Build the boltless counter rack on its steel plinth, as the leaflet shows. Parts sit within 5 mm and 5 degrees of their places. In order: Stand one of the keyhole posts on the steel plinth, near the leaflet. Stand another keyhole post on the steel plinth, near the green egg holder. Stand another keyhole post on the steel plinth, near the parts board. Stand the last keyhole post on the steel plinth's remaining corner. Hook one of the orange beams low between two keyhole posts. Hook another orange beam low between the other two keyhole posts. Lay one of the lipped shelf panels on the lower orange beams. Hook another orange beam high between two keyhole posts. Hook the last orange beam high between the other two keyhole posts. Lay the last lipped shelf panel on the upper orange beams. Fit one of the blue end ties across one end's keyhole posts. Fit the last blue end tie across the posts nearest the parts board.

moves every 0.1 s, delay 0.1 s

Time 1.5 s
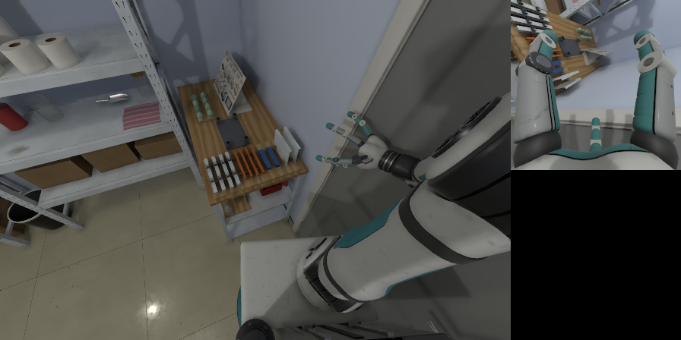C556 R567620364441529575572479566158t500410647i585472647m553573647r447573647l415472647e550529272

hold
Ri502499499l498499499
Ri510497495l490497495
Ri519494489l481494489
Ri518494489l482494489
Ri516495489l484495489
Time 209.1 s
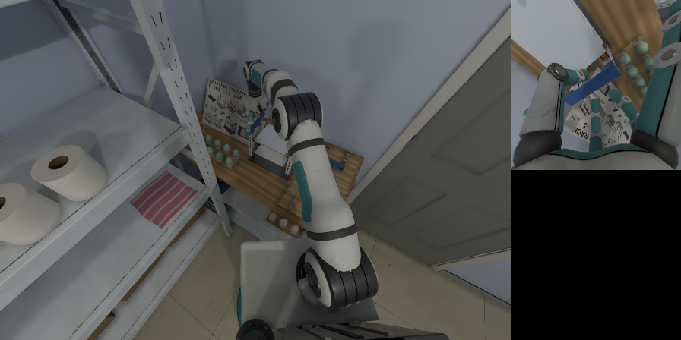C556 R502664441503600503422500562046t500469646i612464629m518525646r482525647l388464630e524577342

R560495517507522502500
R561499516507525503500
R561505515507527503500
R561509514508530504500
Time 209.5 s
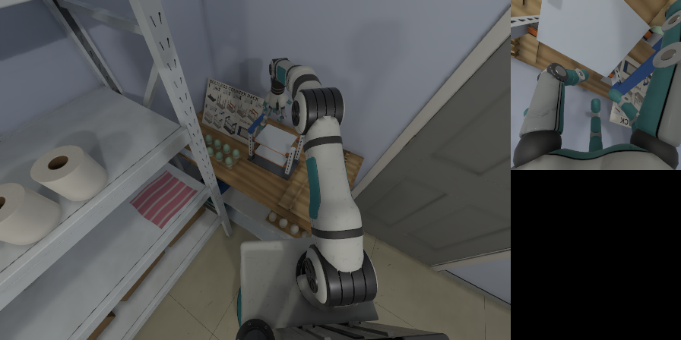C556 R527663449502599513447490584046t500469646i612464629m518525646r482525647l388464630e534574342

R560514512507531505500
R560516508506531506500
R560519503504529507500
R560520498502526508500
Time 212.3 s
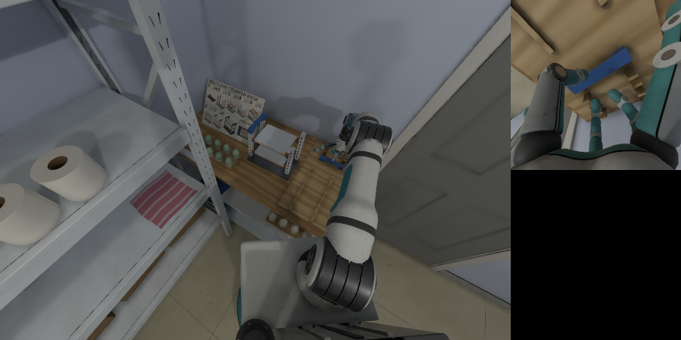C556 R612718426500600499554500584046t500469646i612464629m518525646r482525647l388464630e577602346

R498520501501500501500
R498522500
R500517500
R500515499
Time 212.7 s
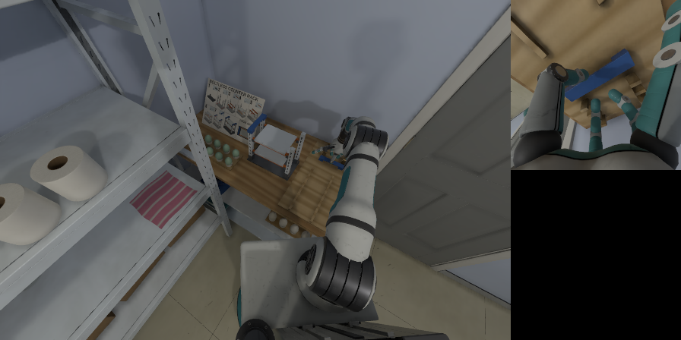C556 R612724426499600500554500584046t500469646i612464629m518525646r482525647l388464630e578607346

R499512499
R499507499
hold
hold
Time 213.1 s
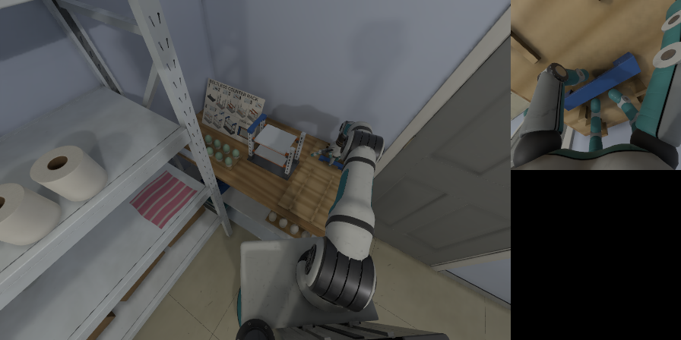C556 R612730426499600500554500584046t500469646i612464629m518525646r482525647l388464630e578612347

hold
Rt500503500m499498500r502497500
Rt500505500m498497500r503496500
Rr503496500
Rt500505500m498497500r503496499
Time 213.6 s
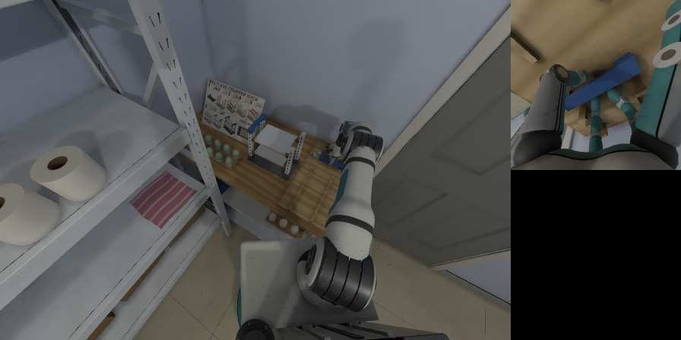C556 R612730426499600500554500584040t500472646i612464629m517523646r484522647l388464630e578612347

Rt500504500m498497500r503496499
Rt500504500m498497500r503496500
Rt500505500m497497500
Rt500502500m497497500r503496500
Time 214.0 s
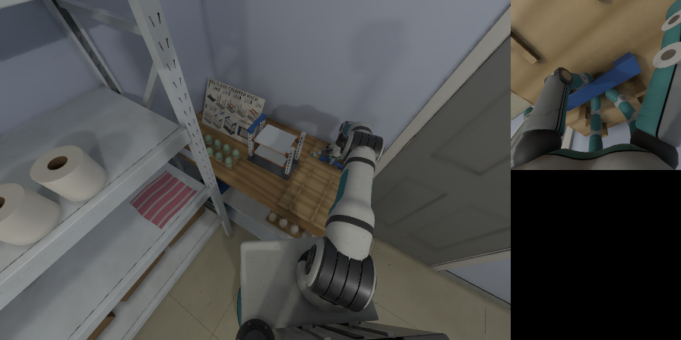C556 R612730426499600500554500584032t500477647i612464629m515520646r486519647l388464630e578612347

Rt500499500m497497501r500501500
Rt500505498m499497499r503496498
Rt500515493i497501503m495492495r507490494l502501502
Rt500523487i495501504m491486490r511484490l505501504
R500492499t500523486i494502505m490484489r511482488l508502507
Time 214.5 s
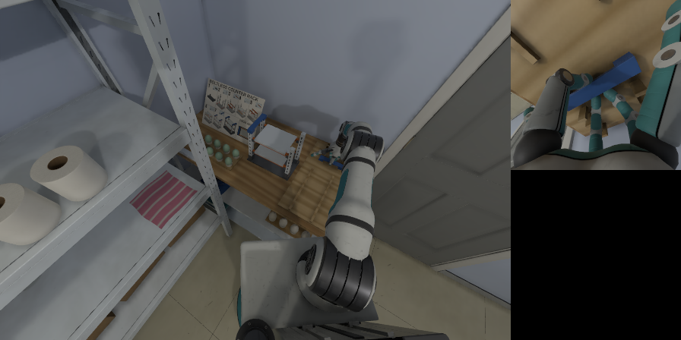C556 R612730426499600500554500584027t500479647i612464630m512518646r488518647l388464630e578612347

R500478499t500523486i494502505r510481488l508502506
R500467499i494502505m492484490r509481489l505502504
R499462499i494502504r508481489l504501503
R494458500502505499500i494502504l505502503
